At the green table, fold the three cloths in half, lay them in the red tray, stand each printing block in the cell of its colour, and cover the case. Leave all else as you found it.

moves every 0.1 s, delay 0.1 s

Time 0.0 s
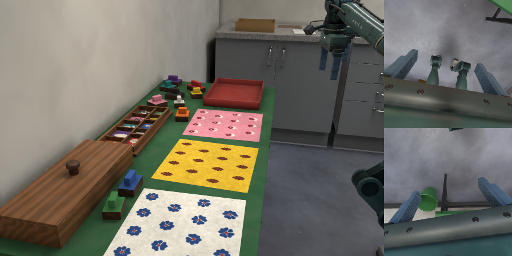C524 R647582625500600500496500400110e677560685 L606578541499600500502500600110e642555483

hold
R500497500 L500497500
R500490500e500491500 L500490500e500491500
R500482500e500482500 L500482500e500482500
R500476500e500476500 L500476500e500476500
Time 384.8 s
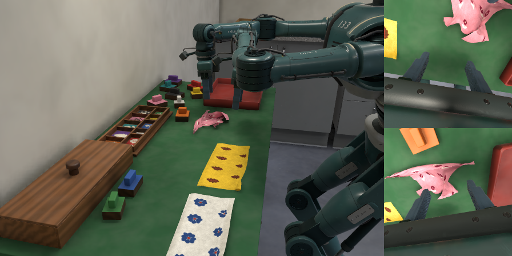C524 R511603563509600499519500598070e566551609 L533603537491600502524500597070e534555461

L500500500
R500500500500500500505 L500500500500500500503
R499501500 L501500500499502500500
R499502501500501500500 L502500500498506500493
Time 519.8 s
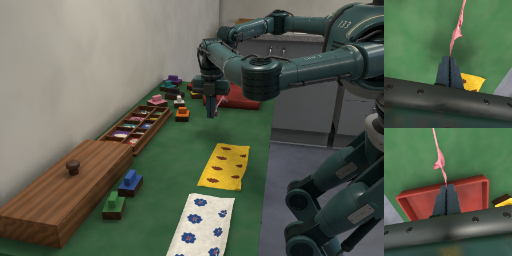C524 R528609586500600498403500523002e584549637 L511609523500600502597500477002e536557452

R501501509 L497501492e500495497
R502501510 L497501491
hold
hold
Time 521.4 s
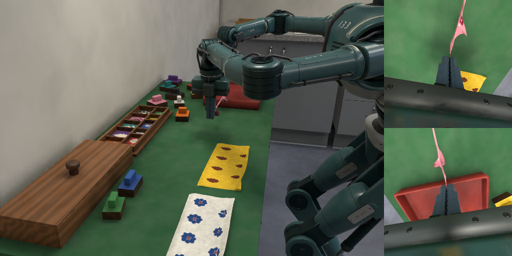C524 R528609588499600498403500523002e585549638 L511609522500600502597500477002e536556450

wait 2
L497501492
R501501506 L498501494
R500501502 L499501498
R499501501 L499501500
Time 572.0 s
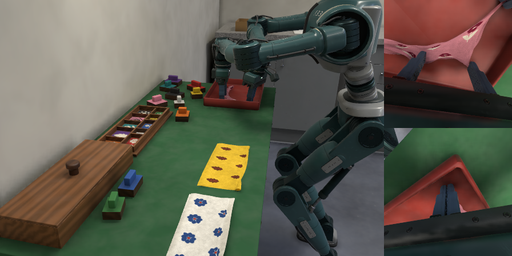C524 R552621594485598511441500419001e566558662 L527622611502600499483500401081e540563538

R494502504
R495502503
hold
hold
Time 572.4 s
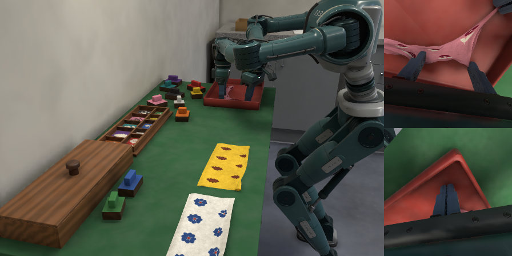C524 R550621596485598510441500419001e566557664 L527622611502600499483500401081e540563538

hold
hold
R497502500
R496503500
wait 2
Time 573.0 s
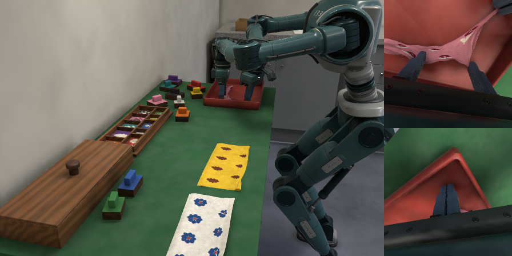C524 R550621596485598510441500419001e566558664 L527622611501600499483500401081e540563538

R498502501
hold
hold
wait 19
R499502499500500499515 L500518497
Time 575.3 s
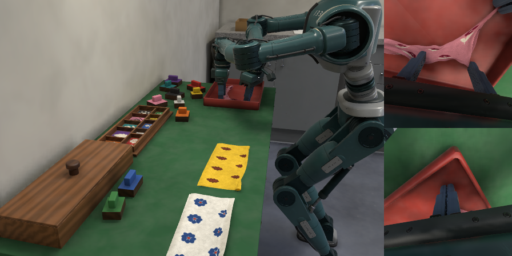C524 R549621596485598510441500419001e566557664 L526622611501600499483500401081e540563538

R499502499500500499508 L501514497
L501510497
R500501500500500500504 L502507497
L502503497
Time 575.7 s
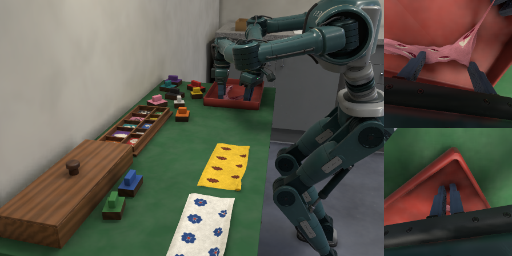C524 R549622596486598511441500419009e566558663 L526622611501600499483500401081e540562538

L502500497
R500500500 L501499498
hold
hold
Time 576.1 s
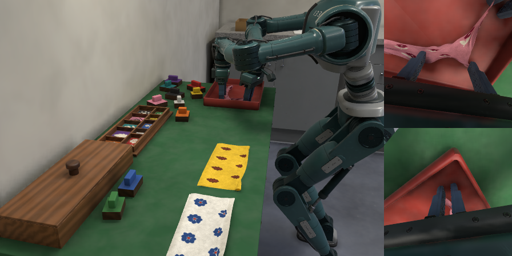C524 R550622596486598511441500419012e566558663 L527622610502600500484500401081e540562537

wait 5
R502500499 L500501500
hold
hold
L500501501
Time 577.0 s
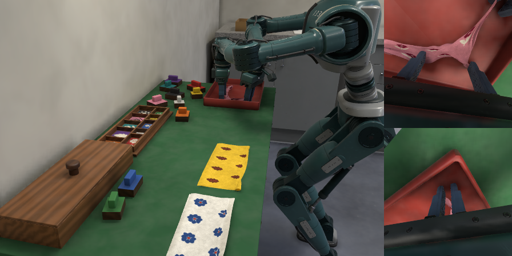C524 R550622595486598511441500419012e566558663 L527622610502600500484500401081e540562536

hold
L500501500
hold
R500500500500500500506
R501494500500498501500 L500495500500500498500
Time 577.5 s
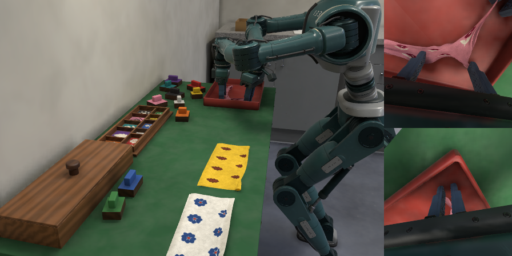C524 R550622595486598511441500419012e566557663 L527622610502600500484500401081e540562537

R503486500501496501500 L499488500499500497500
R503482500502494502500 L497484501499500495500
R502483501502493503500 L497485502499501494500
R501488509502491504500 L497488505499502493500
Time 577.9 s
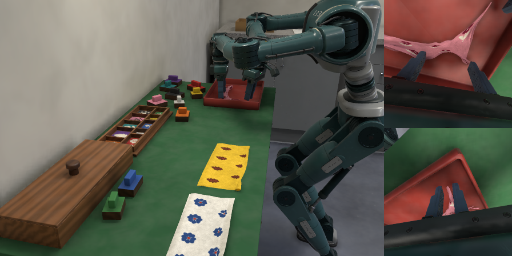C524 R551617595484598511445500416018e566554663 L526618610506600499484500401081e539561538

R502491520502489505500e502493521 L498492510498502493505
R503494531502488505504 L499495516498502493500
R504495538502488505500 L500496520499503494500
R503497540502488505500 L501497520499503494500
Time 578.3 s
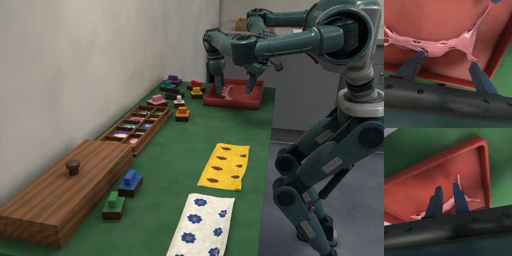C524 R552612605474596510460499408022e567551671 L525614615517598496481500402086e539560544

R503498539502489504500 L501498519499502494500
R502499535502489504500 L501499518499502495500
R502500532502489504500 L500499517499501496500
R500501531501488504500 L500500516499500496500
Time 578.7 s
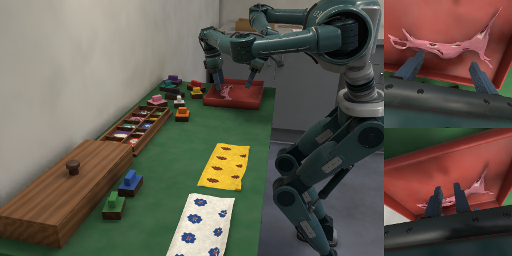C524 R553611620466594508477500403022e572547688 L526613623525597494477500403086e539560555

R498501533500487504503 L500500517499500496500
R497502534500486504500 L501500519499500496500
R496503533500486504496 L502500519499500496504
R495504530500488504500 L501500517499500496500
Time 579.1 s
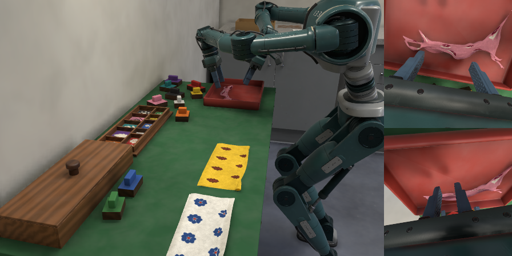C524 R552612634460592501496499400025e581546704 L526613631531595493477500403086e541560565

R495504527501489504500 L501501515499500497500
R495504523501491503507 L501501513500500498500
R496503518500493503500 L501501510500500498500
R497503511500496502500 L501501506
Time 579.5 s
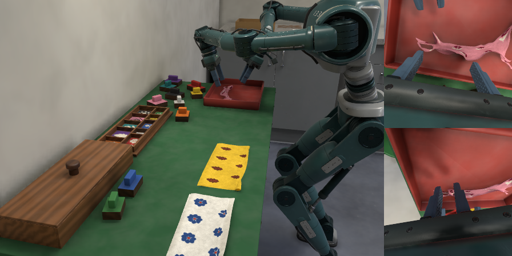C524 R550613645456590495511500401022e593545717 L527613637535593492477500403090e544560575

hold
L500500500500500500503
R500500500500500500500
L500500500500500500495
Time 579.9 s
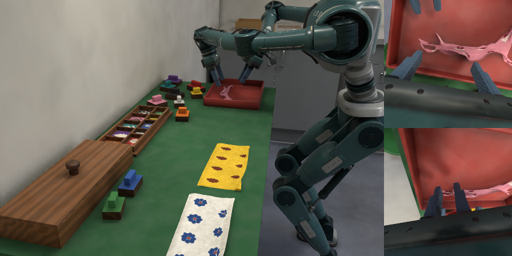C524 R549614647455589494514500401022e596546719 L527613638537593492477500403093e545559578

hold
hold
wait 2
R499499500
hold
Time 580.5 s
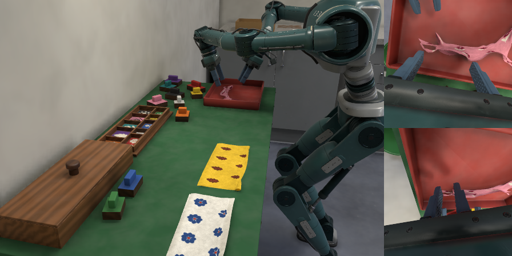C524 R550614647455589494514500401022e597546719 L527613638536593492477500403088e545559578

hold
hold
R498502498500500499500
R496504497500500498503
R494506496500500498500
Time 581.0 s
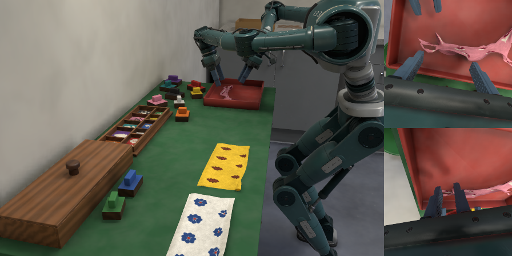C524 R549614647456589494514500401022e596546719 L527613638536593492477500403088e545559578

R493508496500500497496
R492508496501500497500
R491507497501500497494
R491507497500500497500
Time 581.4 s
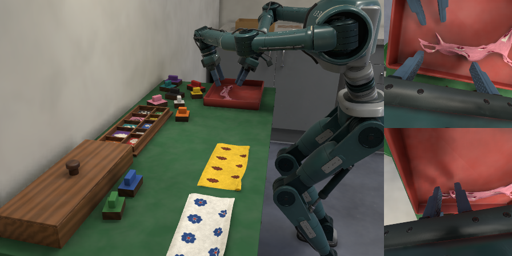C524 R546617645459591495514500401025e593547716 L527613638536593492477500403088e545559578

R491506497500500497500
R491506497500500497500
R490506497501500497500
R491506498501500497500
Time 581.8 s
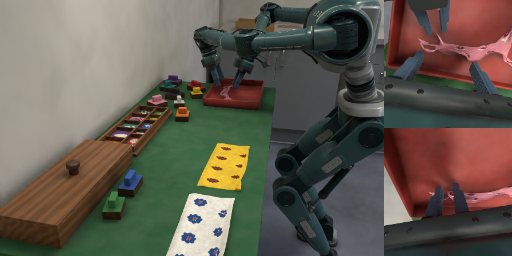C524 R542620644463593495514500401019e590547714 L527613638536593492477500403088e545559578

R493504499
R497502499500500499500
R499500500500500499503
hold
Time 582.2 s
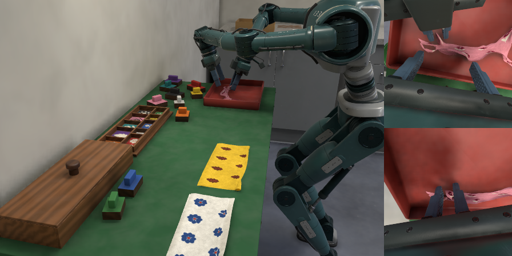C524 R540621643466594496514500401020e587548711 L527613638536593492477500403088e545559578

R500500500500500500497
R500500500
hold
hold
R499500500500500499495
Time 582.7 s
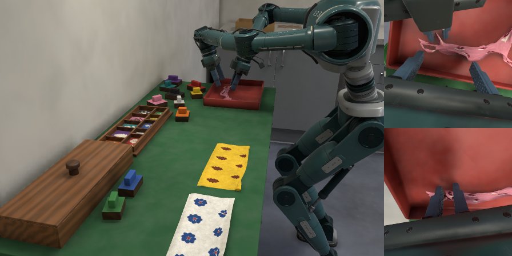C524 R539621643466594496514500401019e587548711 L527613638536593492477500403088e545560578

R498500500
R498500500500500499500
hold
hold
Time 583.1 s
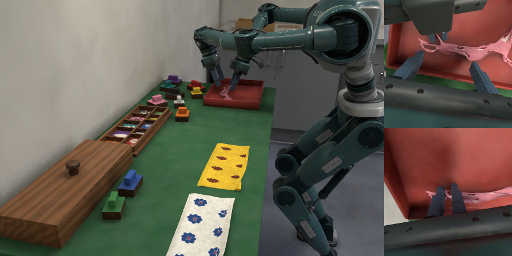C524 R539621643467594496514500401014e587548711 L527613638536593492477500403088e545560578

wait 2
R500500500500500500496
hold
R500500500500500500497
hold
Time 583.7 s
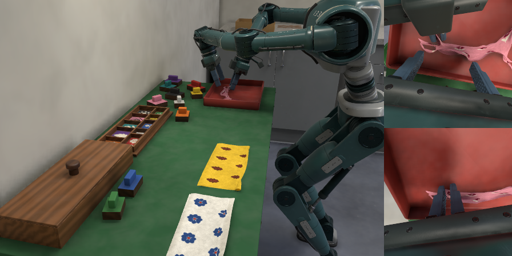C524 R539621643468595496514500401010e587548711 L527613638536593492477500403088e545560578

R500500500500500500503
hold
R500500500500500500497
hold
R500500500500500500505
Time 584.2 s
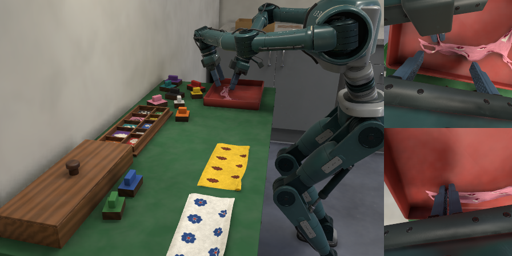C524 R539621643468595496514500401002e587548711 L527613638536593492477500403088e545560578

hold
R500500500500500500495
hold
hold
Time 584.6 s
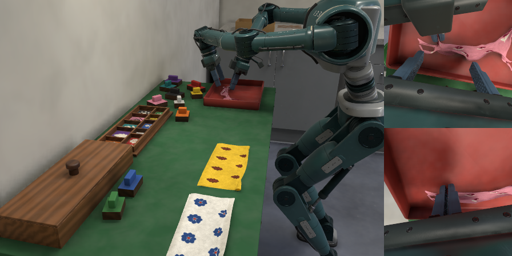C524 R539621643468595496514500401004e587548711 L527613638536593492477500403088e545560578

hold
hold
hold
hold
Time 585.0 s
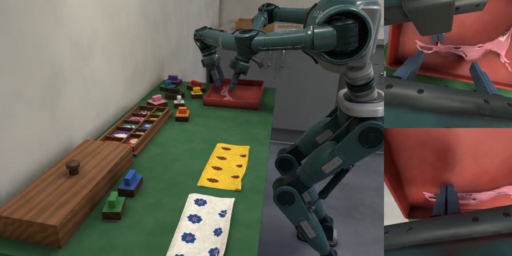C524 R539621643468595496514500401002e587548711 L527613638536593492477500403088e545560578

hold
R500500501500502502500
R500500501500504504500 L500500500500500500503
R500500501500506506500
R500499502500508507500
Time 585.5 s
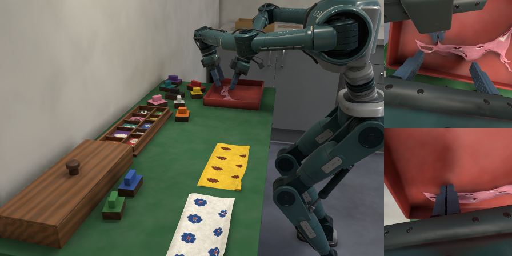C524 R539621643466594496512500401002e587548711 L527613638536593492477500403088e545560578

R501499502500509508500 L500500500500500500495
R501499502500509508500
R501500501499508507500 L500500501
R501500501500508507500 L500500501500500502490
